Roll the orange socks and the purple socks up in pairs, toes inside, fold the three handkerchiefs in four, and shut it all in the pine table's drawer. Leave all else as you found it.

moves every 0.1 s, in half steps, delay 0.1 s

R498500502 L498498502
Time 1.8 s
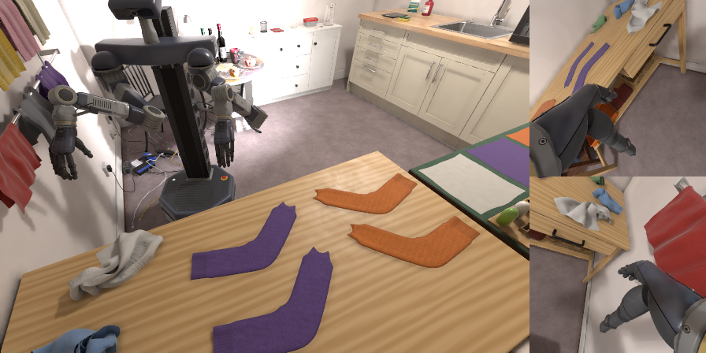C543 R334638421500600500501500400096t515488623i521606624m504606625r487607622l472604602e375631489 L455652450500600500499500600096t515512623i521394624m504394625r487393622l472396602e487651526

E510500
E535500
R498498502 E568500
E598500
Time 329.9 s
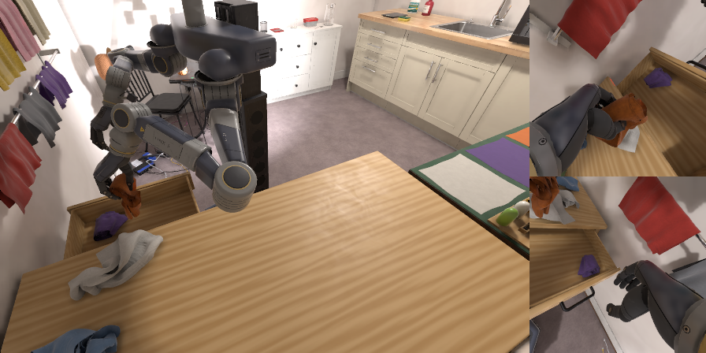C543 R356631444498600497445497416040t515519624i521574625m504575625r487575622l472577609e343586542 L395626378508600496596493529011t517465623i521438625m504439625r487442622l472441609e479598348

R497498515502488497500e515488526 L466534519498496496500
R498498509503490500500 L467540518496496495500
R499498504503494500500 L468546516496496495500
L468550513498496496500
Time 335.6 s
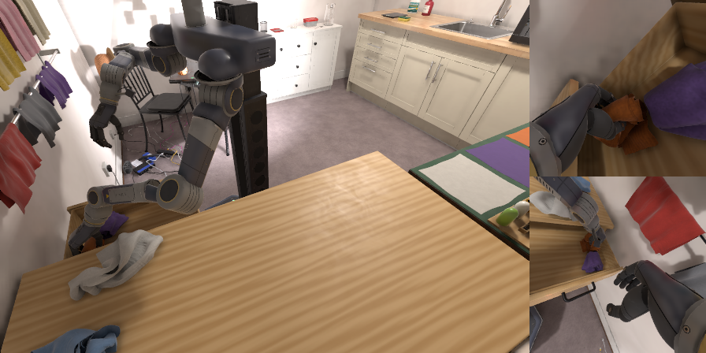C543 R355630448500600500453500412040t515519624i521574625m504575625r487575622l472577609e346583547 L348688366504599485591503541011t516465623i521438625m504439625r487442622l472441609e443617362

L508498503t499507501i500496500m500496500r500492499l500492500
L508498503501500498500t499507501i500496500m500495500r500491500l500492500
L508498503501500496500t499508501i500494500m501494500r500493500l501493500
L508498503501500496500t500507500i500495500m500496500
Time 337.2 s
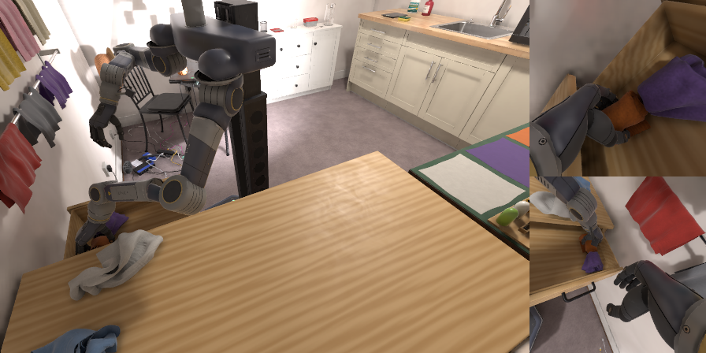C543 R355630448500600500453500412040t515519624i521574625m504575625r487575622l472577609e346583547 L354687368512599488591494541053t514487624i521419625m504419625r487418621l472416609e446617361

L506496502502500497500t501505500i500495500m500495500r500495500l501498500
L506496502502500497500i500497500m500497500l500497500
L508496503502500497500t500506500i500495500m500495500r500495500l500495499
L506496505t500504500i500497500l500499500
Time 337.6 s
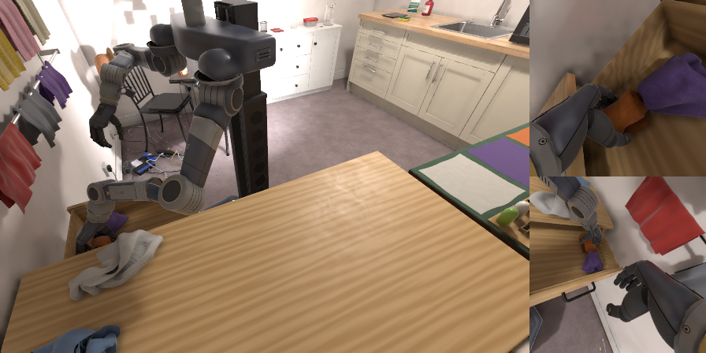C543 R355630448500600500453500412040t515519624i521574625m504575625r487575622l472577609e346583547 L355687369515598490591491541063t515492625i521414625m504414625r487413622l472412609e445616360

L505490504t500503500i500497500m500497500r500497500l500498499
L504484505t500502500
L502476507l500497499e498488493
L502468507500498503500i500499500m500499500r500499500l500497499e499484492
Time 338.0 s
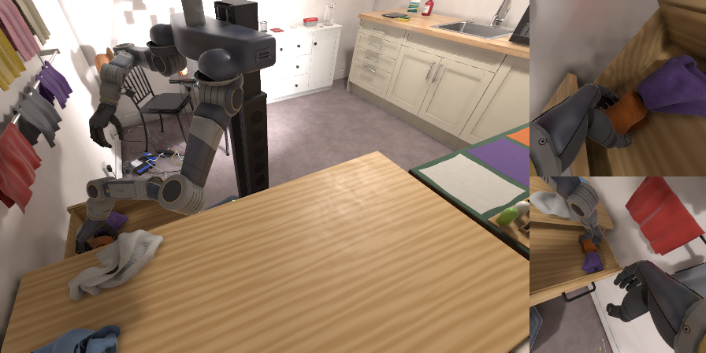C543 R355630448500600500453500412040t515519624i521574625m504575625r487575622l472577609e346583547 L356684370515598490591490541071t515496625i521410625m504410625r487410622l472409608e446616360

L501460508t500501500l500498500
L501458508500500503500t500501500i500499500m500498500r500499500l500499500
L502458507
L505456506500500503500i499500500m500501500r500503500l500503501
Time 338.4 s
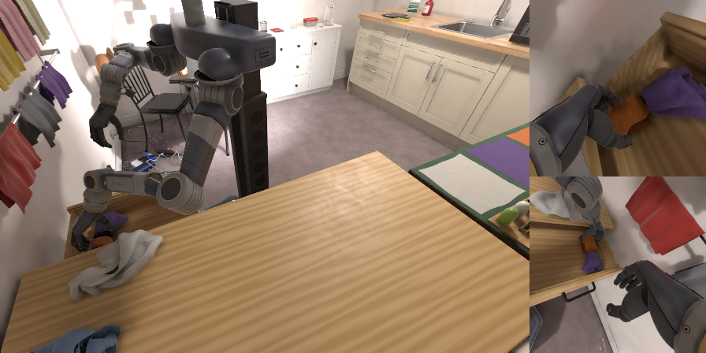C543 R355630448500600500453500412040t515519624i521574625m504575625r487575622l472577609e346582547 L356676372513599490591492541073t515497625i521409625m504409625r487409622l472407608e446612358

L509454504502502504500t500495500i500503500m500502500r500501500l500505501
L516456505504504505500t500497500i500503500m500503500r500503500l500502501e519484484
L524456505504506505500t500497500i500502500m500501500
L531454505504506505500t500493500i500504500m500503500r500503500l500501500
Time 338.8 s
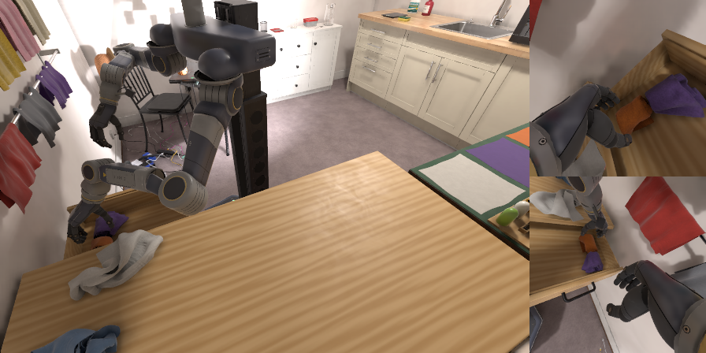C543 R355630448500600500453500412040t515519624i521574625m504575625r487575622l472577609e346583547 L358666373510599492592494539068t515494625i521412625m504411625r487411622l472410609e449610355

L537452507506504505500t500499500i500501500m500501500
L543450509506504505500t500496500i500503500m500502500r500504500l500504500
L550448510505506504500t500499500i500503500m500503500e548484486
L554446510504506505500t500497500i500502500m500501500r500504500l500504500e552480486
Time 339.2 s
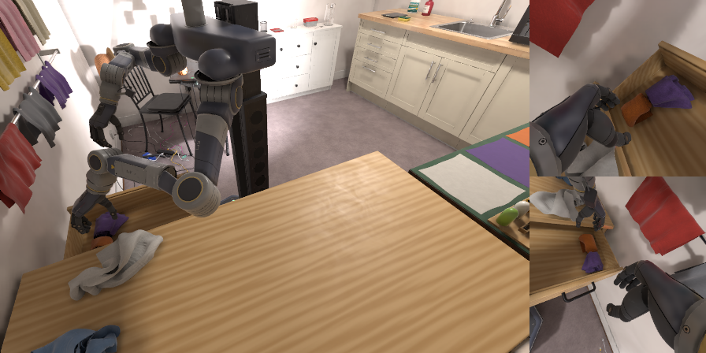C543 R355630448500600500453500412040t515519624i521574625m504575625r487575622l472577609e346583547 L366656374506600495593496535062t515491625i521415625m504413625r487415622l472413609e458608352

L560446510504504505500t500493500i500504500m500502500
L563444509505504504500t500496500i500505500m500505500r500504500l500503500
L567442510505506504500i500504500
L566446509505506504500m500505500
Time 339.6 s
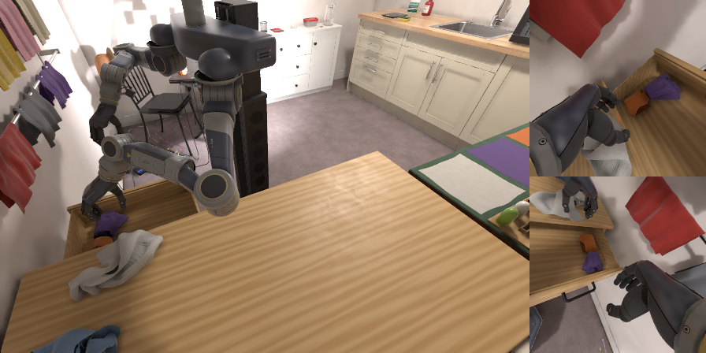C543 R355630448500600500453500412040t515519624i521574625m504575625r487575622l472577609e346583547 L379643376502600498595499532052t515485625i521420625m504417625r487419622l472417609e471604350

L541466505t500497500i500502500m501500500e541484498
L513488502t500501500i500501500m500502500
Lt500501500m500501500
Li500499500
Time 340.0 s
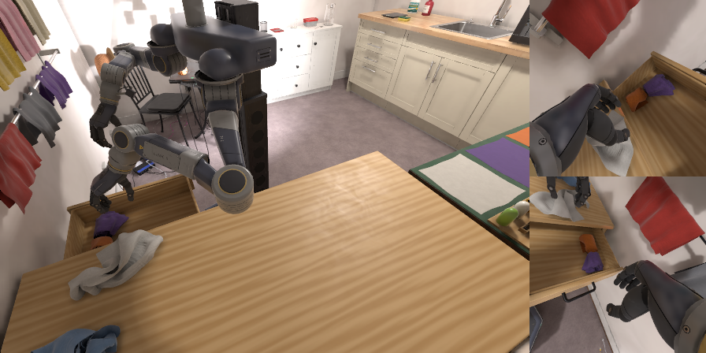C543 R355630448500600500453500412040t515519624i521574625m504575625r487575622l472577609e346583547 L387638377500600500596500530049t515485625i521421625m504420625r487420622l472418609e481601350

L502500501
hold
hold
L503500502
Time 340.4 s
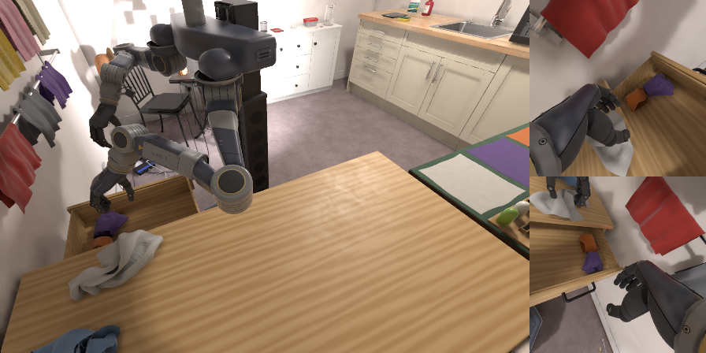C543 R355630448500600500453500412040t515519624i521574625m504575625r487575622l472577609e346583547 L386638377501600500595499530050t515486625i521421625m504420625r487420622l472418609e480601349

hold
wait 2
B504503502
B513510507
B525518514
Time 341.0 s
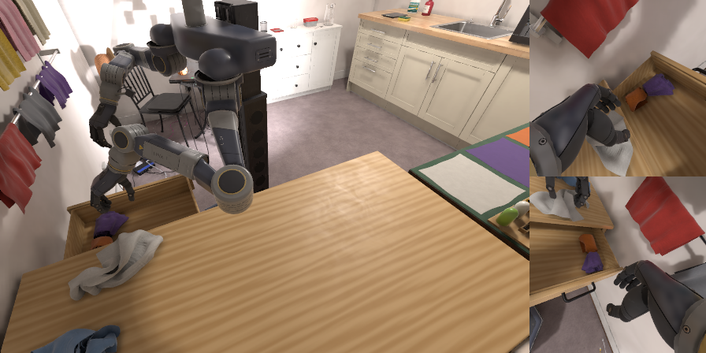C543 R355630447500600500453500411040t515519624i521574625m504575625r487575622l472577609e346583546 L387638377501600500595500530050t515486625i521421625m504420625r487420622l472418609e481601349

B533524518
B533524518
R500500497500500500500 L501502496502500501500 B524518513
B510508506
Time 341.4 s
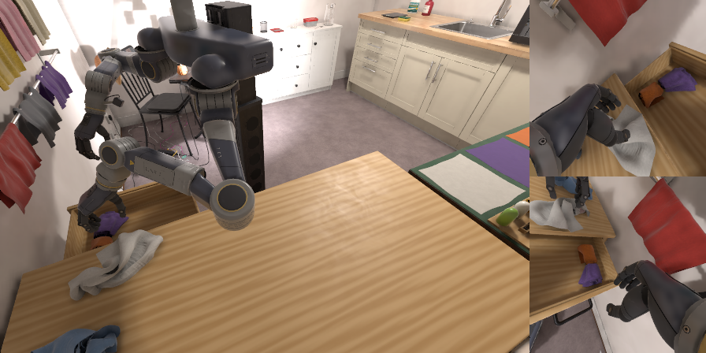C543 R351631426500600501458501409040t515519624i521574625m504575625r487575622l472577609e338583526 L386638358501600500594499534050t515486625i521421625m504420625r487420622l472418609e482601336

hold
hold
R499500504
L496504492
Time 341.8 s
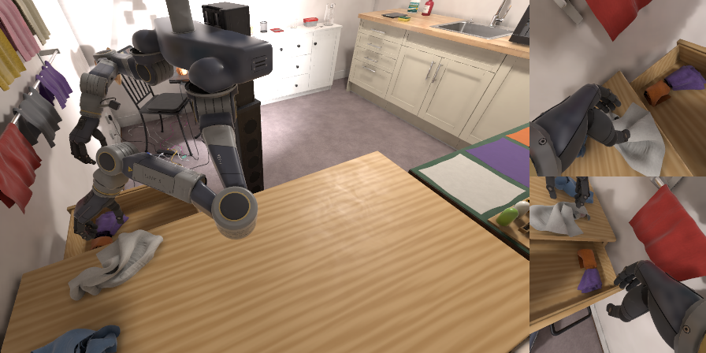C543 R351630424500600500459499409040t515519624i521574625m504575625r487575622l472577609e337583523 L388637356500600500594500535050t515486625i521421625m504420625r487420622l472418609e483602333

hold
hold
hold
hold
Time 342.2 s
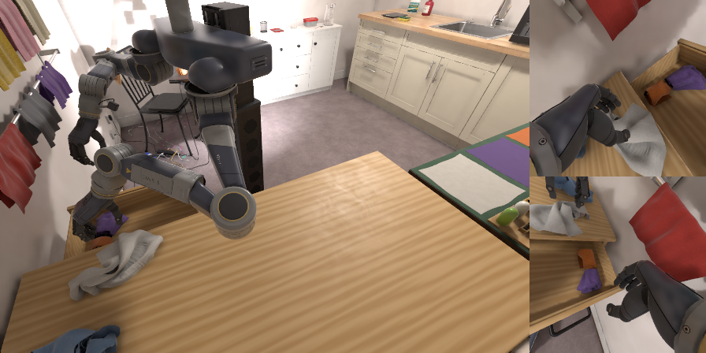C543 R351631423500600500459500409040t515519624i521574625m504575625r487575622l472577609e337583522 L387638354500600500594500535050t515486625i521421625m504420625r487420622l472418609e483602333

hold
L525494479499494502500m500501500l500501500
L552486460497488500500t500499500i500501500r500501500
L564482452496486502500
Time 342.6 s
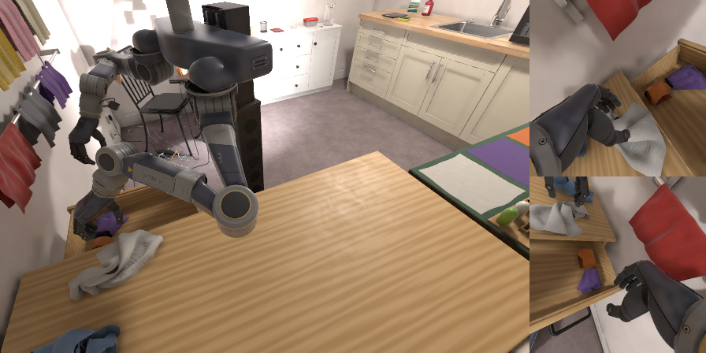C543 R351630423500600500459500409040t515519624i521574625m504575625r487575622l472577609e337583522 L389637353500600500593500537050t515486625i521421625m504421625r487420622l472418609e486602334

L562484450496486502500l500501500e572490526
L560488451496486502500m500501500e568488531
L558488449496486502500r500501500
L557490451497486500500t500495500i500503500m500501500
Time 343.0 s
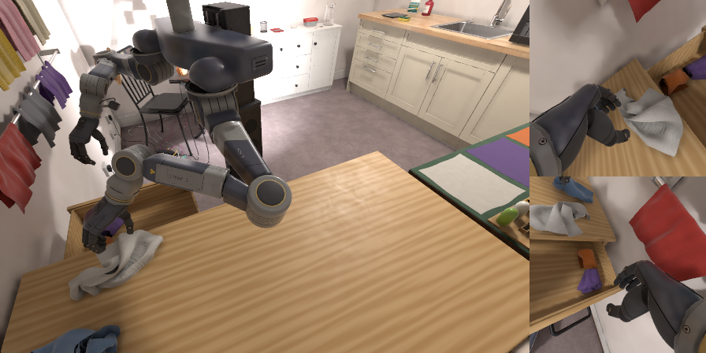C543 R351630423500600500459500409040t515519624i521574625m504575625r487575622l472577609e337583522 L402634342499600497588503547049t515485625i521421625m504421625r487421622l472419609e502600340

L555490450497486500500t500499500i500501500l500501500
L555492447496486502500t500495500i500503500m500502500
L555494447496486502500t500501500i500501500m500501500r500501500e544494537
L553496446496486502500i500500499e537492534
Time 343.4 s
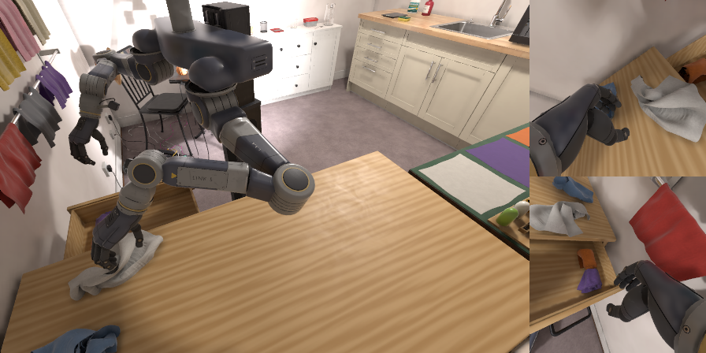C543 R351630423500600500459500409040t515519624i521574625m504575625r487575622l472577609e337583522 L414632330498600494583505556044t515482625i521423625m504423625r487422622l472420609e514600348

L552496444497486500500i500499500l500501500
L549498445497486500500
L549500445496486499500t500499500r500501500
L549502442496486499500t500499500i500501500e517496520
